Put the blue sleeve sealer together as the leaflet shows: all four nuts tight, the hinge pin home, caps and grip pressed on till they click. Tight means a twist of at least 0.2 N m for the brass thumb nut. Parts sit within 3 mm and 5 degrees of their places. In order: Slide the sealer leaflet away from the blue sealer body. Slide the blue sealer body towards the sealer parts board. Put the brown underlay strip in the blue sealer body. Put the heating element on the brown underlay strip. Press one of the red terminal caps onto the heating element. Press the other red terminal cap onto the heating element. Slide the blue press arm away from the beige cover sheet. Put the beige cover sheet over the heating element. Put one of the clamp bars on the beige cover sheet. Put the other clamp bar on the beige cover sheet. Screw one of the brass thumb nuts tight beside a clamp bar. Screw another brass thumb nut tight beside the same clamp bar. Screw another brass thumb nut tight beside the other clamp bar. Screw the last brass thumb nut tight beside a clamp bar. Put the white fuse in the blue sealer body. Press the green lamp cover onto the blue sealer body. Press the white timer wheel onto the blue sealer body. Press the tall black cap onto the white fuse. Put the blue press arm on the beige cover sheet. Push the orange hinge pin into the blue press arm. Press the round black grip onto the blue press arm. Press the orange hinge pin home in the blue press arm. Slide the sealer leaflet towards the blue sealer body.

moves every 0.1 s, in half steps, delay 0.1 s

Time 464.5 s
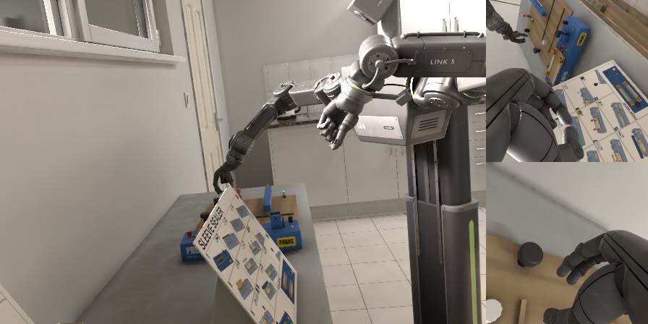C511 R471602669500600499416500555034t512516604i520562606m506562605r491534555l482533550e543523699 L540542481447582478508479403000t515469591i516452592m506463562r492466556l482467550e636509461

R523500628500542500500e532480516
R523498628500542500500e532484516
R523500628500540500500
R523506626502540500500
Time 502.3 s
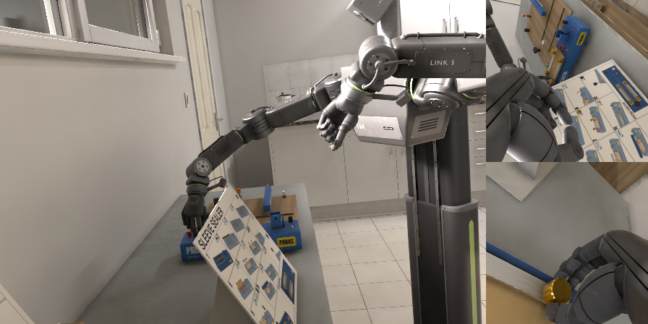C511 R453613587500600502469502405019t512522605i520554606m505553605r492534555l482533550e510541655 L540542480447582478508479403000t515469591i516452592m506463562r492466556l482467550e636509461

R506498499498590500500i499490497m500494498l501500498
R504498498498592500500m500493497r500500498l501500498
R504496498498598502500t505513496r500500498
R502496498498610504500r500500498l500500498
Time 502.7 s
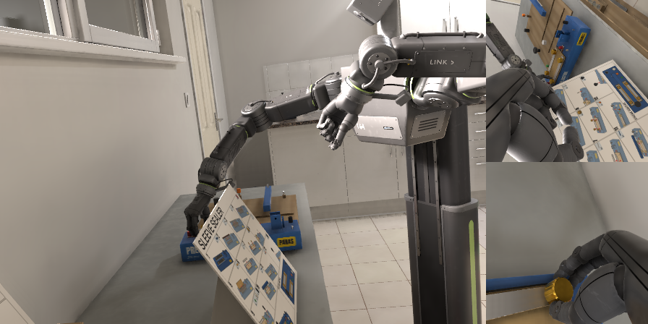C511 R454613587501600501424502435016t510525604i521554606m505553605r492534552l483533547e510536658 L540542481447582478508479403000t515469591i516452592m506463562r492466556l482467550e636509461

R502496498500622504500e492532449
R502496498500630502500t506514496r500500498l500500498
R502496498500606502500t504510498i498495499m500496499l500500499
R502496496500528502500t501503500i500499500m500499500r500500501l500500501
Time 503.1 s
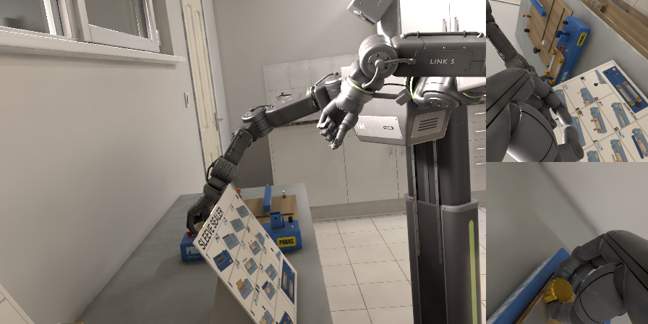C511 R454613588501600500400501498016t511524604i521553605m505552604r492533550l482533545e509541652 L540542481447582478508479403000t515469591i516452592m506463562r492466556l482467550e636509461

R500496496502446502500t500500499i500501500m500501500e503486526
R500496498502392500500t501499500i501502500m500502500
R502498502502378500500t501499500i500503500m500502500
R502498504500384500500t500499500i500504500m500503500e504468538
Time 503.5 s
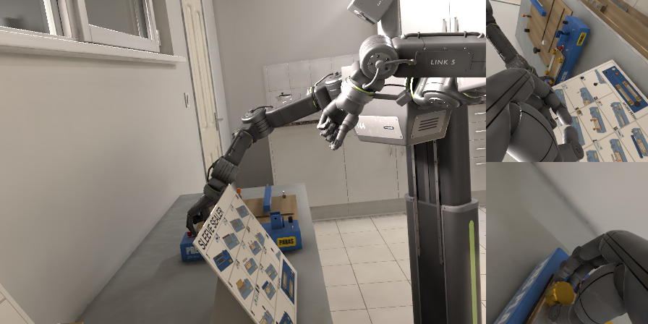C511 R454613587500600500401500489020t510521604i521554606m505554605r492533551l482533546e509540653 L540542480447582478508479403000t515469591i516452592m506463562r492466556l482467550e636509461

R502498502498392500500t500498500m500503500
R500496502498402500500e489464495
R498496502498412500500t500499500i500502500m500501500
R496496502498418502500r500500501
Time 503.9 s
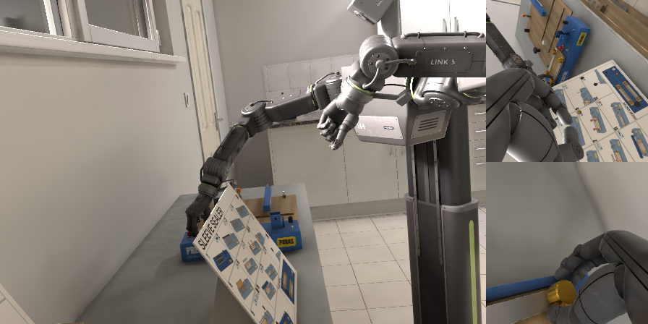C511 R455613587501600501429502430025t510520604i521558606m505557605r492533551l482533546e509535657 L540542480447582478508479403000t515469591i516452592m506463562r492466556l482467550e636509461

R498496500498412500500t502506500i499494500m500496500r500500504l500500504
R502498500498396500500i499494500
R504498500496396500500t502506500i499494500m500496500
R506498499496428500500t501501499i500498499
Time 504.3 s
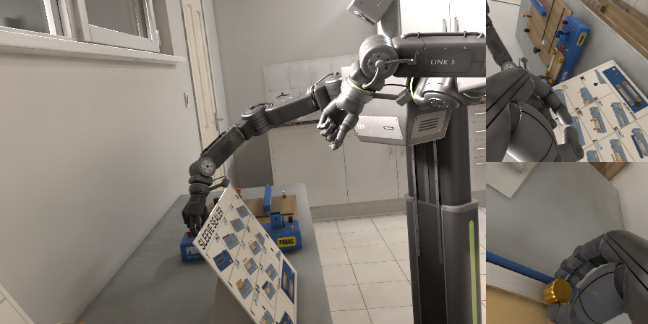C511 R453613587500600502474502404021t512522605i520555606m505555605r492533554l482533549e509540654 L540542481447582478508479403000t515469591i516452592m506463562r492466556l482467550e636509461

Rt501506498i499495498l500500499
R504498500500490500500t501512497i499493498m500496499r500500498l500500498
Ri499494498m500497498l501500498
Ri499495499r500500497l501500498
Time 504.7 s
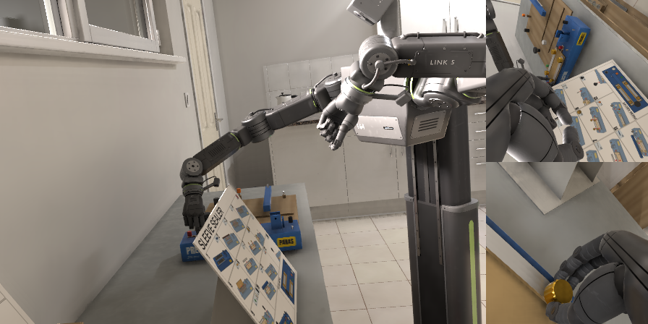C511 R454613587500600500505500400018t513523604i520554605m505553605r492533555l482533549e509544648 L540542480447582478508479403000t515469591i516452592m506463562r492466556l482467550e636509461

Rt501513496i499494498m500497498l501501498
R502498500500504500500t501515495i499493498m500495498r500500498
R502498500500516500500i499492498r500500498l500500498
R502498502500536500500r500500498l500500498
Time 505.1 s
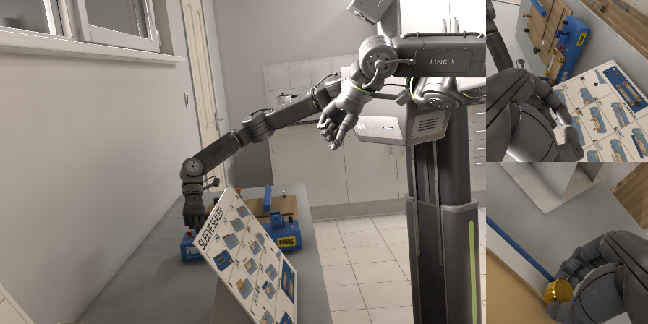C511 R454613587500600500504500400017t512524604i520554605m506553604r492533552l483534547e509544648 L540542481447582478508479403000t515469591i516452592m506463562r492466556l482467550e636509461

R500498502502568502500t501513496i499493498m499496499r500500498
R500498502502592502500t502511497i499495498m499497499r500500498l500500498
R502498502500600502500t502512497i499494498r500501498
R504498502496594500500t502514496i499493498m500496498l500501498
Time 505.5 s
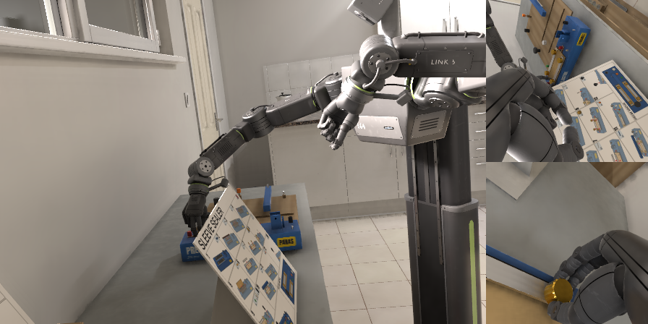C511 R454613587500600502464502407017t512524604i520554605m505553604r492533549l482534545e510540655 L541542480447582478508479403000t515469591i516452592m506463562r492466556l482467550e636509461

R504498500496588498500i499492498
R504498500498596498500m500495498r499501499
R502498500498608500500t503514496
R500496500498622504500
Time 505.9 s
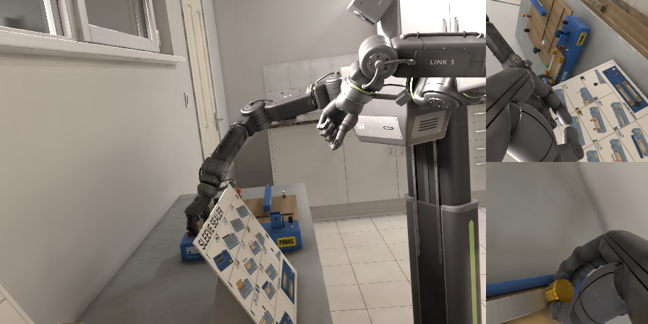C511 R454613587502600501420502439017t510524604i520553605m505553604r492535548l482535543e509534657 L540542481447582478508479403000t515469591i516452592m506463562r492466556l482467550e636509461

R500496500500628504500
R500496500500634502500t504514496r500501499e487534423
R500498500500632502500t504513497i499493498e483518405
R500496500502570502500t502506499i499497499m500498499e482488436
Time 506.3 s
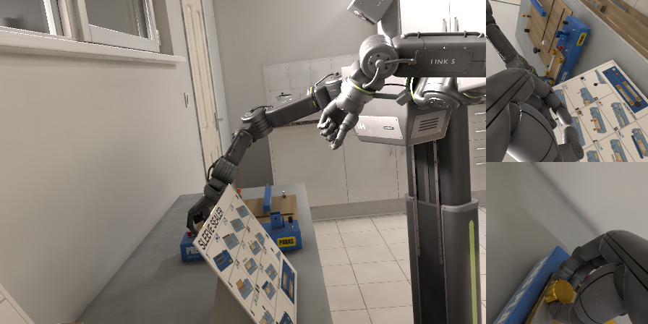C511 R454613587501600499401501511017t510524604i520553605m505553604r491535547l482535543e509541651 L541542481447582478508479403000t515469591i516452592m506463562r492466556l482467550e636509461

R500496500502482502500t500501500i500501500m500501500r500499500
R500498502502406500500t501500500i500502500m500502500e504466556
R502498504502372498500t501499499i500503500m500502500
R503498506502370498500t501499499i500503500m500502500
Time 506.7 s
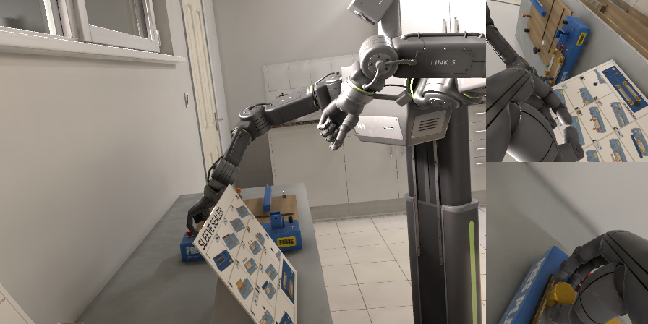C511 R454613586500600500400500500021t510521605i520554605m505555605r491535547l482535543e507538648 L540542480447582478508479403000t515469591i516452592m506463562r492466556l482467550e636509461

R502500504500380498500t500499499i500503500m500502500e504468534
R502500504498392500500t500498500
R498496502498406500500t500499500
R496494502498416502500i500501500r500500501
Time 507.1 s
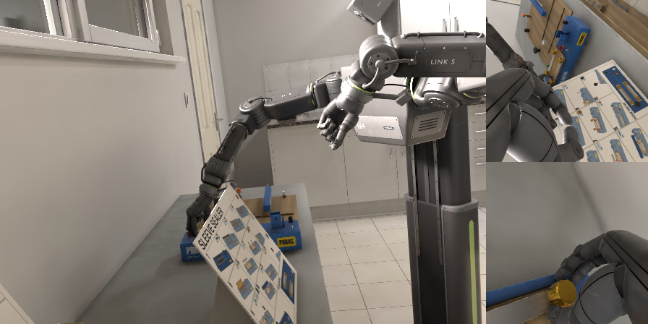C511 R455613587501600501424501435024t510520604i520557605m505557604r491534547l482535543e508532656 L540542480447582478508479403000t515469591i516452592m506463562r492466556l482467550e636509461

R496494500498422502500t500501500
R498496500498416500500t503504501i500496500m500497501r500499508l500498507e516574496
R500498502500396500500
R504500502498410498500t502499500i500495500m500496500
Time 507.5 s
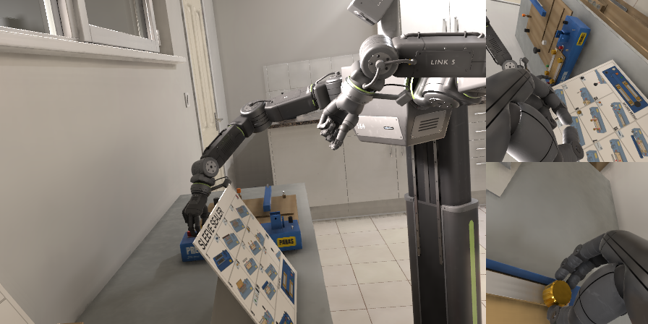C511 R453612587500600502464502407023t511520604i520556605m505556605r492533551l482533546e509535655 L540542480447582478508479403000t515469591i516452592m506463562r492466556l482467550e636509461

R504500500496480500500t501501500i499499500m500499500
R504500500498554500500t501506499i499497499m500498499r500501500
R502498504500592502500t501514497i499495498m500496498r500500498l501500498
R504496504498596502500t501516496i499493498m500494498
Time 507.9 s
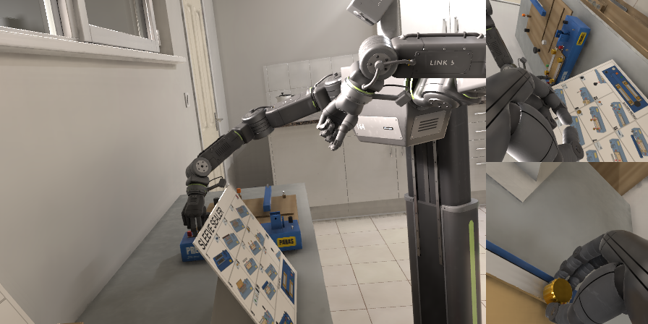C511 R453613587500600502471502404019t512522604i520554605m505553605r492534555l482533550e510541654 L540542480447582478508479403000t515469591i516452592m506463562r492466556l482467550e636509461

R506496501498590500500t502514496m500495498r500500497e495466511
R506496497498592500500t503513496i498490497m500493497l501500498
R504496498498598500500m500493497r500500498
R502496498498610504500r500500498l500500498
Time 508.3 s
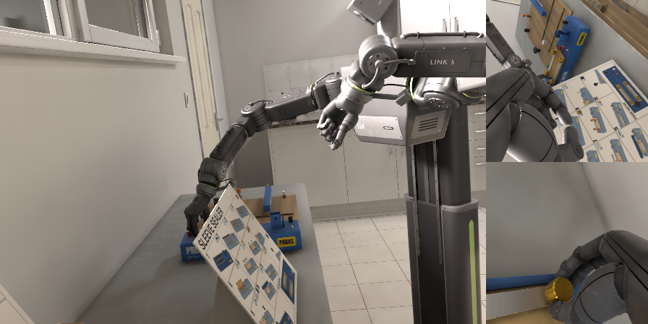C511 R454613587502600501425502434016t510525604i520554605m505553605r492534552l483533547e509535658 L540542480447582478508479403000t515469591i516452592m506463562r492466556l482467550e636509461

R502496498498622504500t505513497r500500498l500500498
R502494498500632504500e488534433
R502496498500638502500t505514496i499492498r500500498l500501498e483526409
R502496498500606502500t503509498i499495499m500497499l500500499e480500416
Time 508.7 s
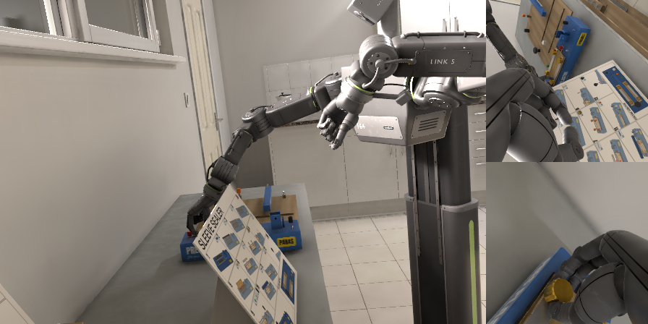C511 R454613587501600500400501501016t510524604i520553605m505552604r492533550l482533545e509541653 L540542481447582478508479403000t515469591i516452592m506463562r492466556l482467550e636509461

R502496498502522502500t501502500i500499500m500499500r500500501l500500501
R500496498502436502500t501499500i500501500m500501500e500468532
R500496500502380500500t502499500i500502500m500501500
R502496502500368500500t502499500i500503500m500502500
